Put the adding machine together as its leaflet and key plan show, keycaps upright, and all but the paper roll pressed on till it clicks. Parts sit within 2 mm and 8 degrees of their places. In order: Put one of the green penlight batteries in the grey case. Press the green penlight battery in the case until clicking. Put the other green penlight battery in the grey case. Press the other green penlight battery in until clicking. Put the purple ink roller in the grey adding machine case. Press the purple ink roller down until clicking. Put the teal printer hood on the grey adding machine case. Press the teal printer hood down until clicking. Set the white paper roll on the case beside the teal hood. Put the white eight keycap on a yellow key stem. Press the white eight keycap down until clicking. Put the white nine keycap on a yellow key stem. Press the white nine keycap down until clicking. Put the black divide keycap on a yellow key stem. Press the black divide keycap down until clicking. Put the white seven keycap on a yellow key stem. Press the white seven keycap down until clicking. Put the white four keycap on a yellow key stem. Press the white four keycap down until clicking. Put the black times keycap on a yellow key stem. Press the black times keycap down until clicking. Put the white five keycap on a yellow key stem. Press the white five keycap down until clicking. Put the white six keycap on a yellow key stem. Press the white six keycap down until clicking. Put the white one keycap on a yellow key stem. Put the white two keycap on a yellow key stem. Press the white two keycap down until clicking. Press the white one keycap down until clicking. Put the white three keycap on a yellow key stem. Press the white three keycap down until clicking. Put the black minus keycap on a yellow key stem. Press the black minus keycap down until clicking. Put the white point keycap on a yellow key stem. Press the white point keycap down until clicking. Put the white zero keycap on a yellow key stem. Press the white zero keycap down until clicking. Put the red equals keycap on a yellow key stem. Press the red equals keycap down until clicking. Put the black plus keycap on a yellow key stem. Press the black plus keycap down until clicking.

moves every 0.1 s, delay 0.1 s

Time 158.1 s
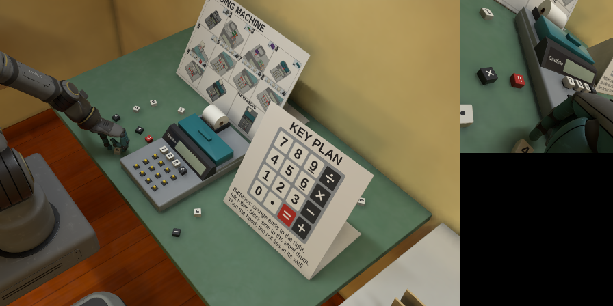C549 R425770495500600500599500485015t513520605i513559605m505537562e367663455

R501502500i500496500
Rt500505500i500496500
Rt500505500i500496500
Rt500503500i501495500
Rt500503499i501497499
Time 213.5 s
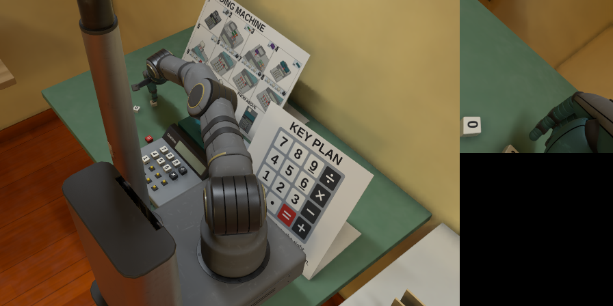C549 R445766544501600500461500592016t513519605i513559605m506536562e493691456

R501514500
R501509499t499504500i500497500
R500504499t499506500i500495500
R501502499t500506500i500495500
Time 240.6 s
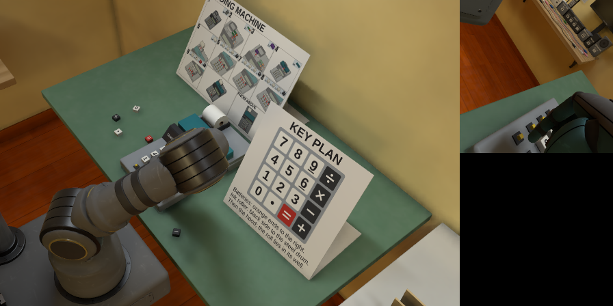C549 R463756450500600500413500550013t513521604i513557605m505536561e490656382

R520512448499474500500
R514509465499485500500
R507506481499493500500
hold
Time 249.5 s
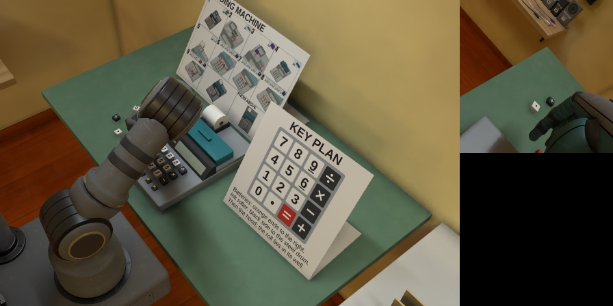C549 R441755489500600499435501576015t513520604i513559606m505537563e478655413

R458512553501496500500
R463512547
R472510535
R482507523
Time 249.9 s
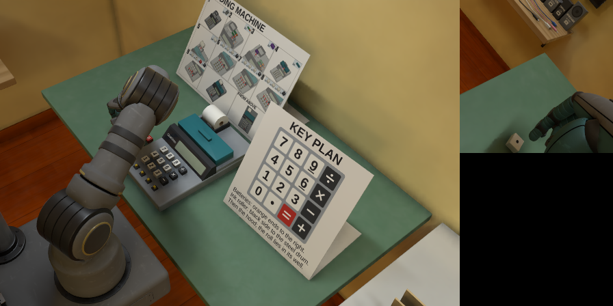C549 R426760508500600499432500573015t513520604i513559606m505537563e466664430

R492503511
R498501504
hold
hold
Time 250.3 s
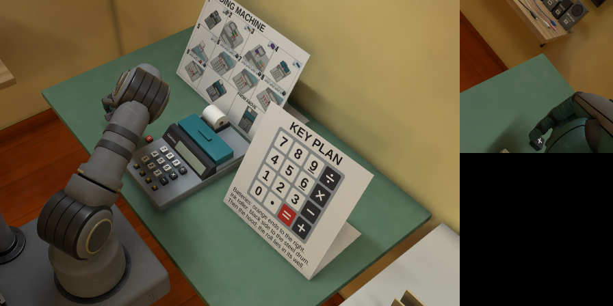C549 R423761512500600500432500573015t513520604i513559606m505537563e461667435

hold
R501511499
R502521499500499500500
R502525499
R501521500
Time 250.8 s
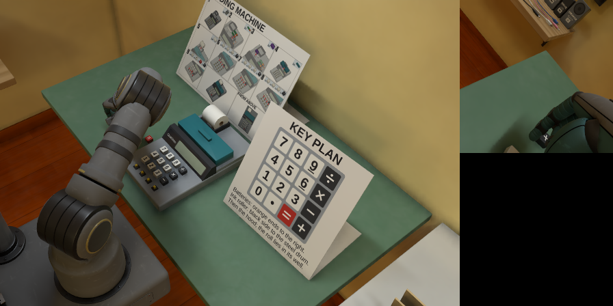C549 R423766512500600500431500573015t513520604i513559606m505537563e462670436

R501514499
R501509499t500503500i500496500
R501504500t500505500i500494500
R501502500t500505500i500494500
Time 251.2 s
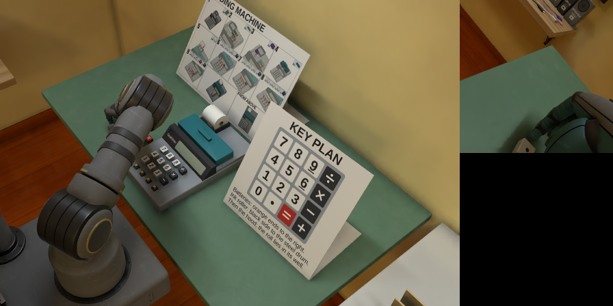C549 R423771512500600500431500573014t513521604i513557606m505537563e462675437

R500501499t500505500i500494500
Rt500504500i501494500
Rt500500499i500498500
Rt500504499i501494498m500500499
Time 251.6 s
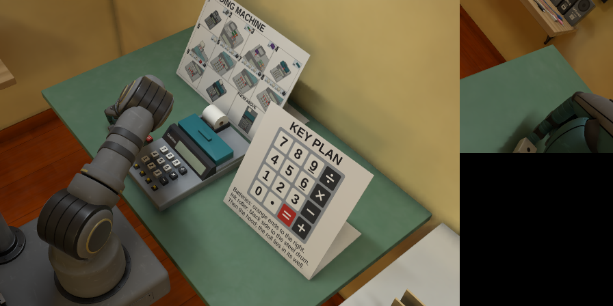C549 R423771512500600500431500573007t513525605i513552606m505537563e462675437

Rt501508497i502491496m500500497
Rt501511497i502489496
Rt501512497i501491497m500500497
R501498500m500500497
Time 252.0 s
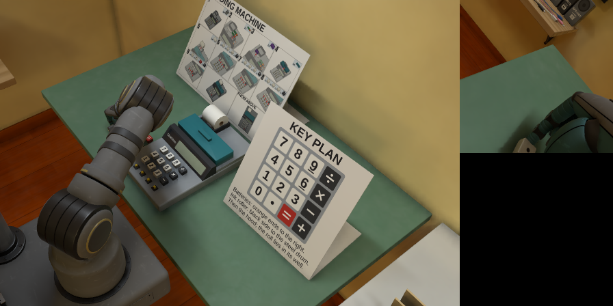C549 R423772512500600500431500573006t513525604i514550605m506537560e462675437

R502494499
R503487496i502490497m500500497
R509477484500501500500
R517468471500502500500
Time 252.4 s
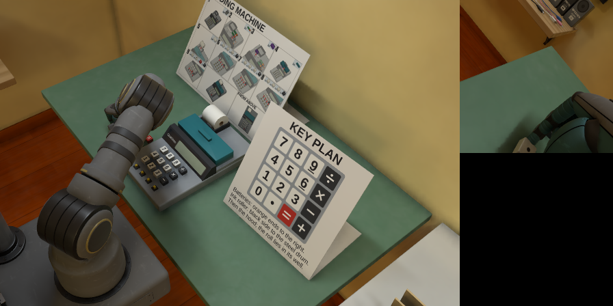C549 R423769512500600500431500573006t513525604i513551605m506537557e463674437

R526467455500503500500t501510497m500500498
R532471445500504500500
R535479437499504500500
R535485435499504501500m500500498
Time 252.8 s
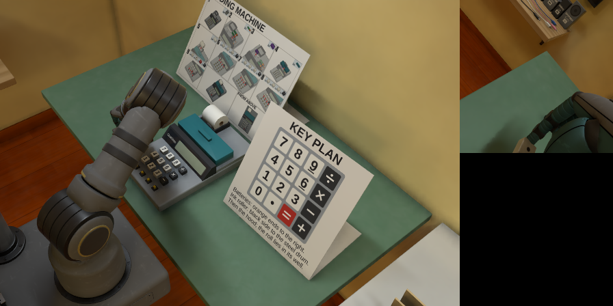C549 R432758496501600501434500575006t513526604i514551605m506537555e470660425

R533495437499503501500
R529502444499503500500
R521508458499502500500
R514509473
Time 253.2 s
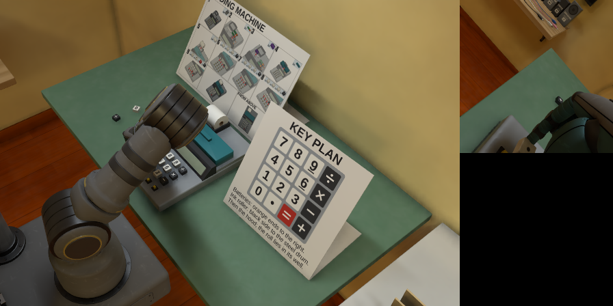C549 R444756474500600500438500578006t513526604i514551605m506537553e480653407

R507506486
hold
hold
hold
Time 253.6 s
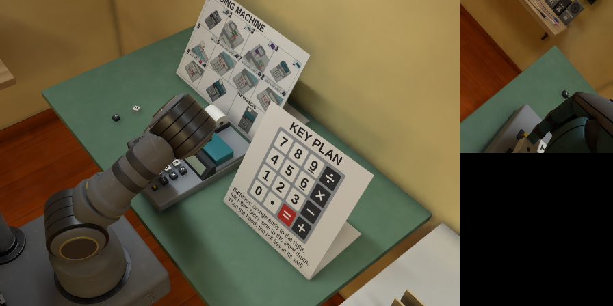C549 R446758469500600500438500579006t513526604i514551605m506537553e483653401

R501505500501503500500
R501509501502505500500t502510497m500501499
R501510500
R501508500
R500505500
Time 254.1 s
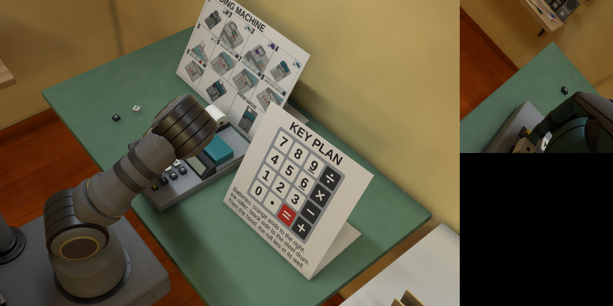C549 R446761469500600501441499581006t513526604i514551605m506538553e484655402

R500503500
hold
hold
R501500500
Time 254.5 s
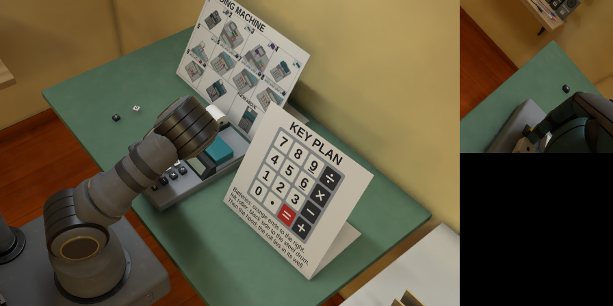C549 R446762469500600501442499581006t513526604i514551605m506538552e485656403

hold
hold
Rt501507498i500492497
Rt500502499i500497499
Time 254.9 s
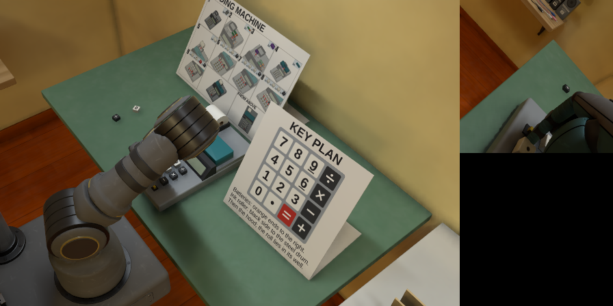C549 R446763470500600501442499581006t514526604i514551605m506538552e485656403

Rt500499500i500501500
Rt500499500i501501500
Rt500498500i500502500
Rt500498500i500502500
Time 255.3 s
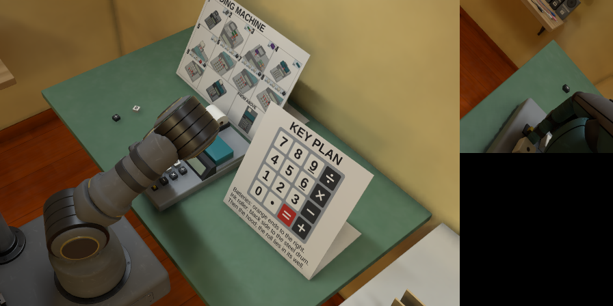C549 R446763470500600501442499581009t513524604i513553606m506538552e485656403

Rt500497500i500503500
Rt500499500i500503500m500499502
Rm500499505
Rm500499507
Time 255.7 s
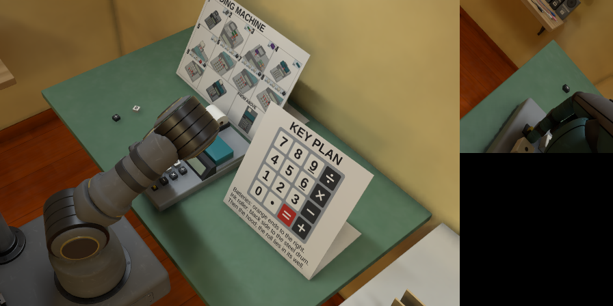C549 R446763470500600501442499581012t513522604i513556605m506538553e485656403

R500497499m500499506
R500492499t499500500i499500500m500500505
R500488500499501500500m500500503
R500489501
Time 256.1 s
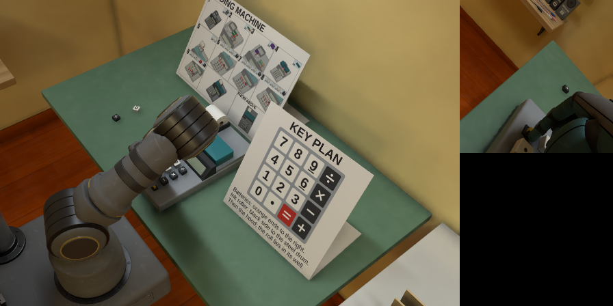C549 R446762469500600501442499581012t513522604i513557605m506536560e484655403

R500492501499500500500t500502501i500497500m499500501
Rt500504500i500494500
R501500500t500504500
Rt500505500i501494500
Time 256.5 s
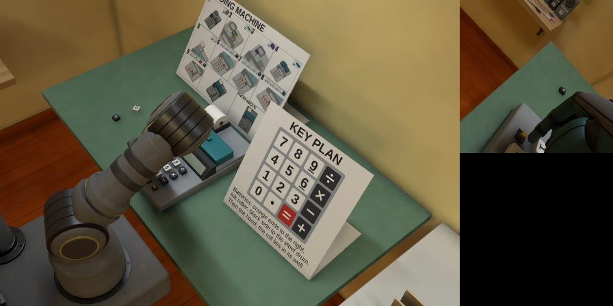C549 R446758470500600500442500581010t513523605i513555606m505536562e483653402

R501502500t500504500i501494500
R501502500t500504500i501494500
R500503500t500505500i501494500
R500504500t500505500i501494499
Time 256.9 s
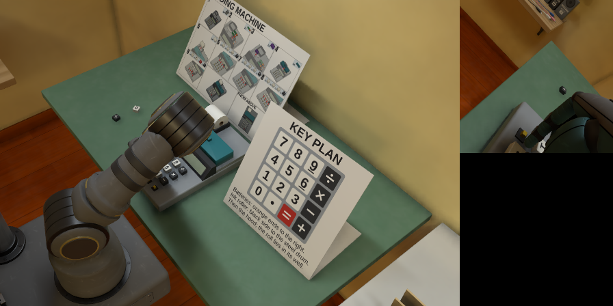C549 R446759470500600500442500581001t513528605i514548606m505536562e483653402

R500505500t500505500
R501509500t500505500i500497499
R501513499i500499500
R501513499t500505498i500496499
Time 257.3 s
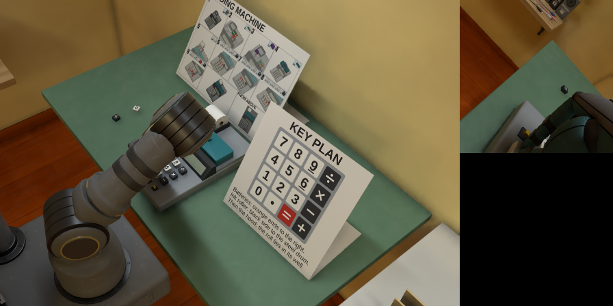C549 R446761470500600500442500581000t513532605i514543605m505536562e483654403

R501513500t501509497i502490497m501500498
Rt501512496i502487495m501500497
R501513500499500501500t501512496
Rm500500497
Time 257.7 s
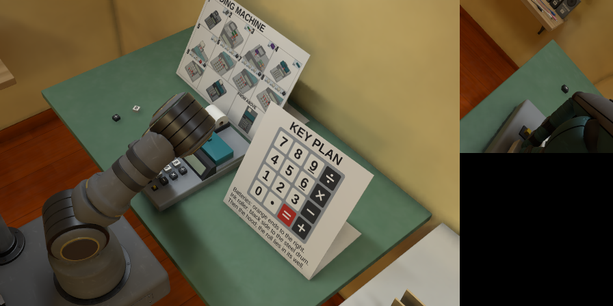C549 R446761470501600500442500581000t513534604i515542605m505536560e483654404

R500512501m500500497
R500510501
R500501502t501505498i501496498m499500500
R500490507501502500500t500494500i499508501m500500504
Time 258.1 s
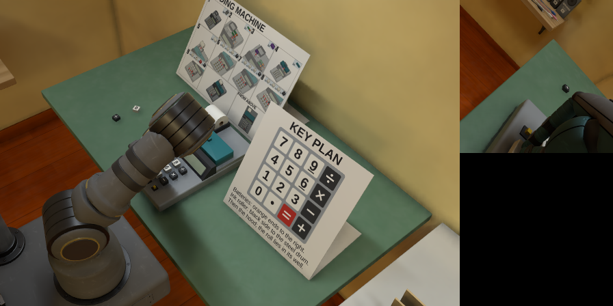C549 R446761469500600499442501581000t512534604i514542605m506536557e483654404

R499478524501507500500t500486500i498519501m500500505
R497469543500513500500t500486500i498516500m500500505
R494472561500519500500m500500502
R492479572500524500500
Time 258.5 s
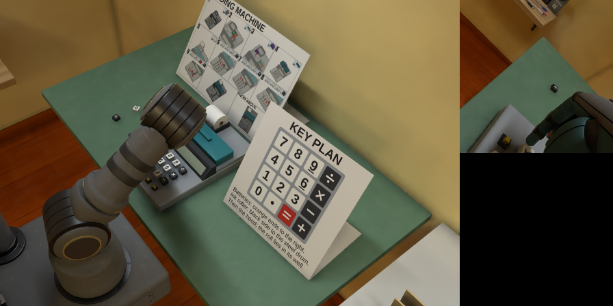C549 R446755477500600499448501586009t513524604i513555606m505536561e478650406

R489489577501527500500
R488495578501529500500i500501500
R486504576501531500500
R484511573501533499500
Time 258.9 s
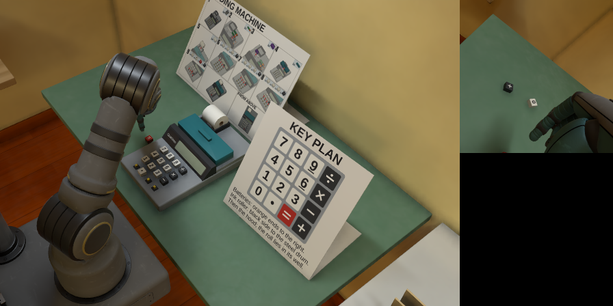C549 R442751503499600498477502597015t513520604i512559605m505536562e457649423

R482519568502533498500e411551540
R481523562502532498500
R483521547502525498500
R486516531502517498500
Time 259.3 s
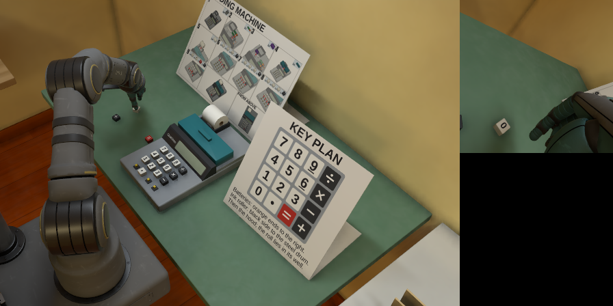C549 R437757528499600498518502598016t513519604i513559605m505536562e427665439

R493509516
R498505506
R501502501501501500500
hold
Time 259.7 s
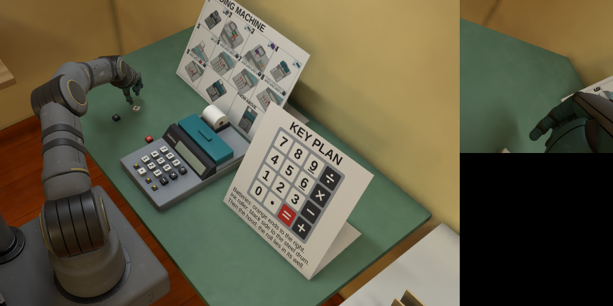C549 R433761537500600499532501595016t513519604i513559605m505536562e419678442

hold
hold
hold
R502500499
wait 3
R501510499
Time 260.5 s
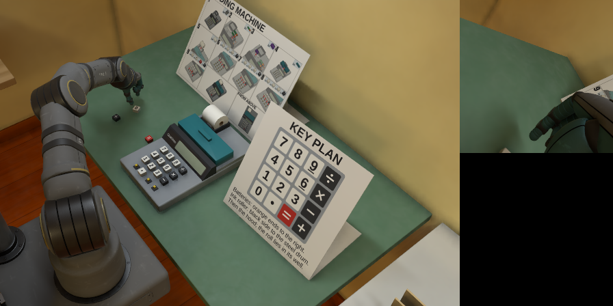C549 R433761537500600500532500595016t513519604i513559605m505536562e419678442

R501521499
R502525499500501500500
R501521500
R501514500
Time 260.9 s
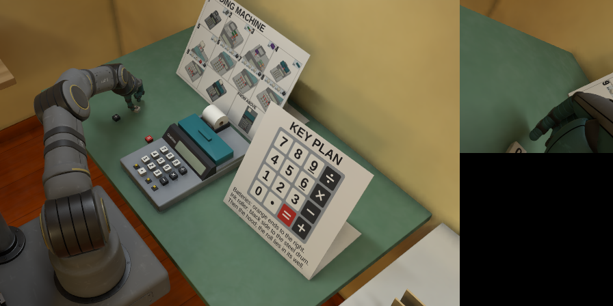C549 R433768537500600500533500594016t513519604i513559605m505536562e419682443

R501509500t500502500i500497500
Rt500505500i500495500
R501502499
Rt500504500i500495500
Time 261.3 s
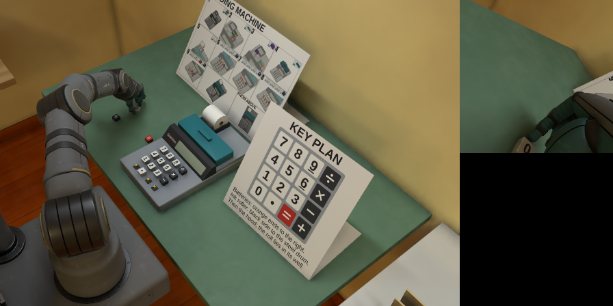C549 R433771537500600500533500594012t513522604i513556605m505536562e419686443

Rt500503500i500495500
Rt500503500i501495500
Rt500499500i500499500
Rt501503499i501496498
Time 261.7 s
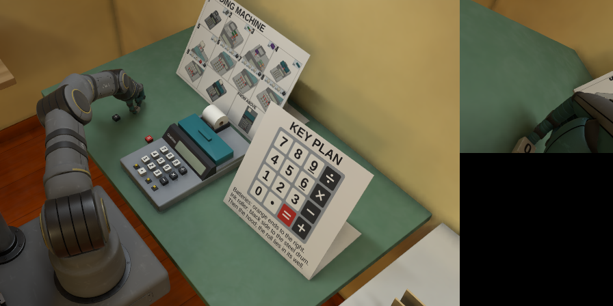C549 R433771537500600500533500594007t513524604i513553606m505536562e419686443

Rt501508498i501492497m500500498
Rt501511497i502490497m500500497
hold
Rm500500497e502500501
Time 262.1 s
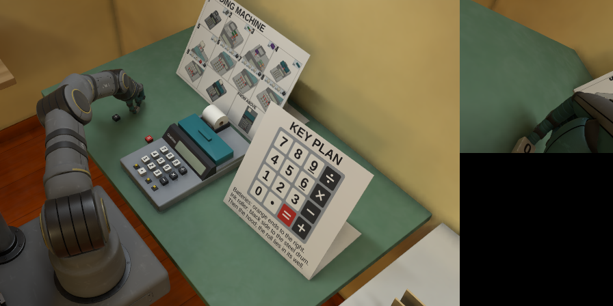C549 R433771537500600500533500594006t513525604i513551605m505536560e419686443

Rm500500497e508497502
Ri501490497e513494502
Rm500500497e515495504
Re514495502
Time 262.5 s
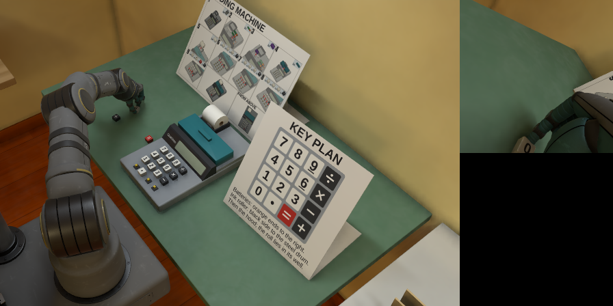C549 R433772537500600500533500594006t513525604i514551605m505536557e421685444

Re515496502
Rm500500498e515497502
Re516498502
Re517498501
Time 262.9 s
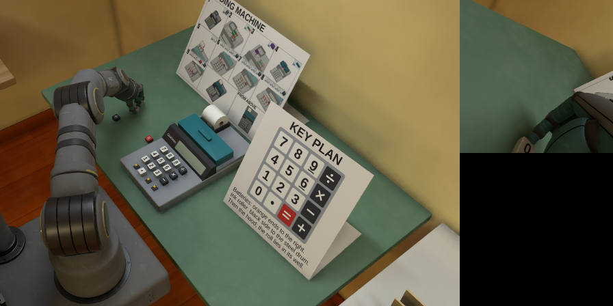C549 R433772537500600500533500594006t513525604i514551605m506536554e427683444

R501497499
R501492498t501510497m500501499e509493500
R501484491500502500500e500480496
R503474477500506499500e491461489
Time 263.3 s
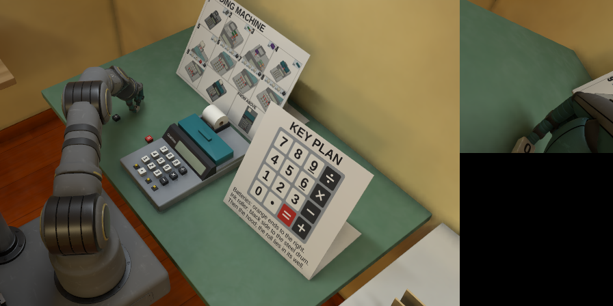C549 R433770537500600500533500594006t513526604i514551605m506537553e431682445

R505469460500511499500e478447480
R508471444500517500500e468444472
R510476433499520500500e461449465
R511482427499522500500e460458462
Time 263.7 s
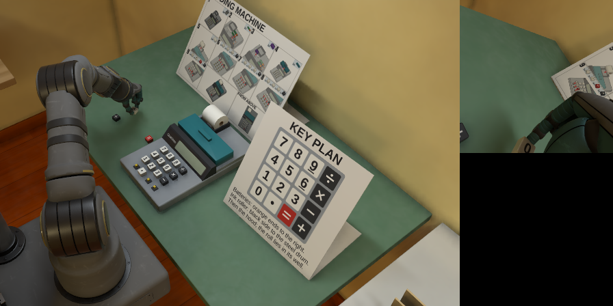C549 R435760522500600501547499588006t513526604i514551605m506537553e425665438

R512488425499522500500
R512493425499522500500
R512497427499521500500
R511501432499518499500
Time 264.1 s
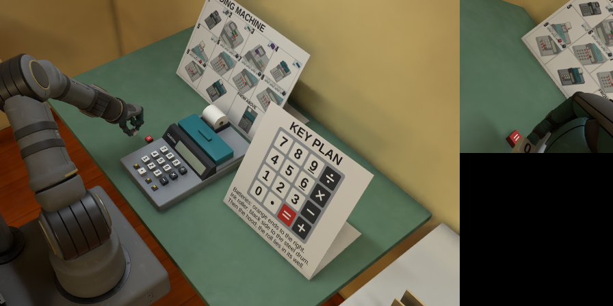C549 R438756495500600500568500573006t513526604i514551605m506537553e411652425

R510505443499514499500
R508507460
R505506476500504500500
hold
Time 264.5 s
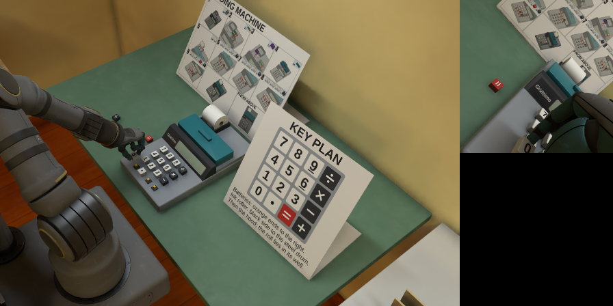C549 R441758477500600500578500562006t513526604i514551605m506537553e401649415

R502501496
hold
Rt502509498
hold
R501501499500501499500
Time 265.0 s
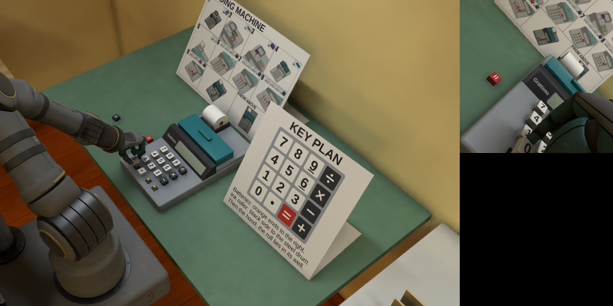C549 R441759475500600500579500561006t513526604i514551605m506537553e399650414

R502505499501503498500
R502508499501503498500
R502508499
R502507499
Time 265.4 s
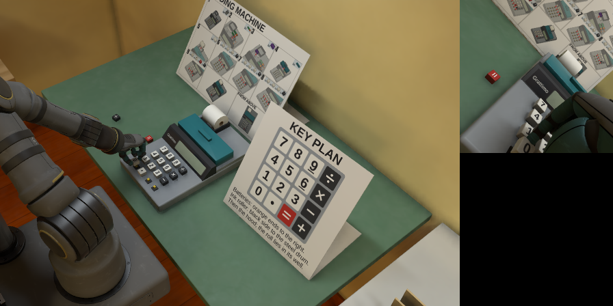C549 R442760475502600501580498559006t514525604i514551605m506537553e397652414

R501505499
hold
R501501500
hold
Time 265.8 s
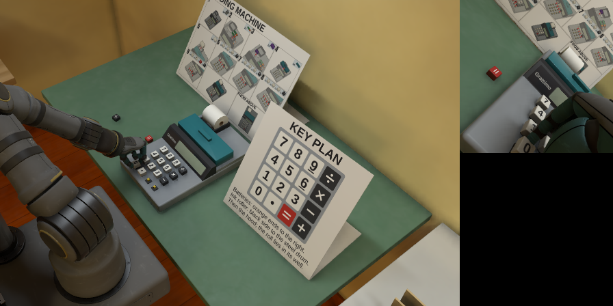C549 R442762475502600501581498559006t514525604i514551605m506537553e396654415

hold
hold
Rt500506498i500495498
Rt500501500i500499500
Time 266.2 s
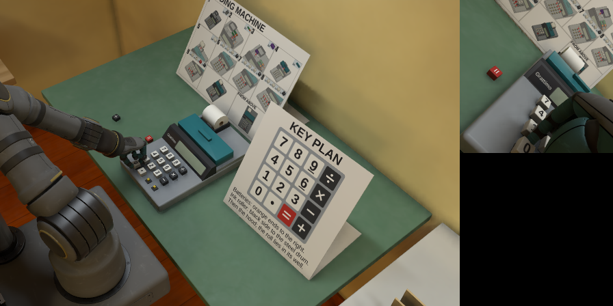C549 R442762475502600501581498559006t514525604i514551605m506537553e396655415

Rt500499500i500501500
Rt500498500i500501500
Rt500498500i500502500
Rt500497500i500503500
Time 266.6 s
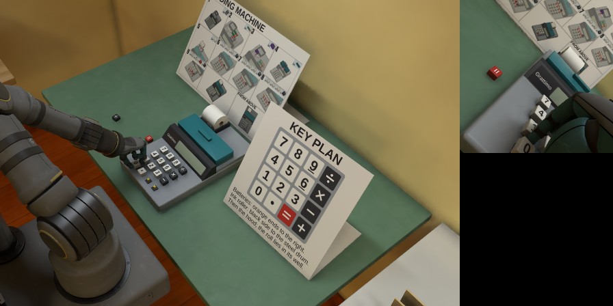C549 R442762475502600501581498559009t514524604i513553605m506537553e396655415

Ri500504500
Rt500499500
Ri500504500
Ri500505501
